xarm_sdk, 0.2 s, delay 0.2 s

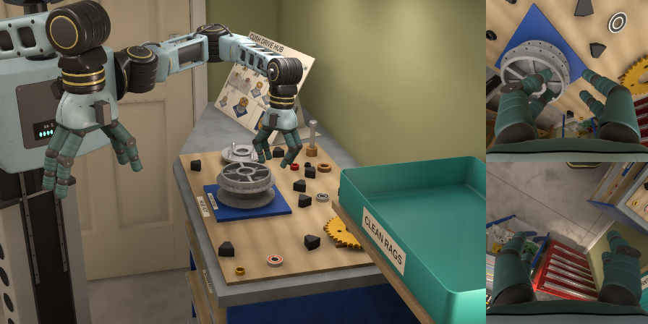R 561 -191 372, 0 0 -100, 0 100 0, 112, tips 19 -66 131, 19 66 131, -19 66 131, -19 -66 131. L 358 439 133, 3 -14 -99, 95 30 -1, 42, tips 19 29 131, 19 -29 131, -19 -29 131, -19 28 131. Base. Camera 1347 -639 785, -65 64 -41, 70 72 0
right.set_servo_cartesian([561.0, -190.8, 371.5, -179.9, -0.1, -180.0])
right.set_gripper_position(850)
right.move_thumb(18.6, -65.9, 131.2)
right.move_index(18.6, 65.7, 131.2)
right.move_middle(-18.6, 65.7, 131.2)
right.move_ring(-18.6, -65.7, 131.2)
left.set_servo_cartesian([358.1, 439.3, 133.4, -179.6, 8.1, 107.3])
left.set_gripper_position(317)
left.move_thumb(18.6, 29.0, 131.2)
left.move_index(18.6, -28.9, 130.9)
left.move_middle(-18.6, -29.3, 131.3)
left.move_ring(-18.6, 28.5, 130.5)
base.move(0.0, 0.0, 0.0)

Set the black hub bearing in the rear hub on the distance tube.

right.set_servo_cartesian([560.5, -191.2, 371.7, -180.0, -0.2, -180.0])
left.set_servo_cartesian([421.7, 523.5, 108.7, -179.8, 1.3, 92.1])
left.set_gripper_position(314)
left.move_thumb(18.6, 28.8, 131.2)
left.move_index(18.6, -28.6, 130.9)
left.move_middle(-18.6, -29.1, 131.0)
left.move_ring(-18.6, 28.8, 130.6)
base.move(0.0, -0.1, 0.0)
